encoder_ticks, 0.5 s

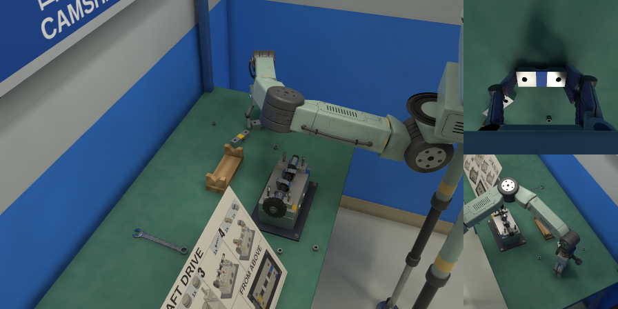R joints -19 103 102 92 77 78 -10, 723 -238 19, 0 0 -100, -86 -50 0, 83. Torso joints 618. Base. Camera 354 908 945, 29 -68 -67, -93 -37 -3
1832,3222,3207,3093,2923,2938,1931,83,618,0,0,2048

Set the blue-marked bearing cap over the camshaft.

1832,3222,3207,3093,2923,2938,1931,68,618,0,0,2048
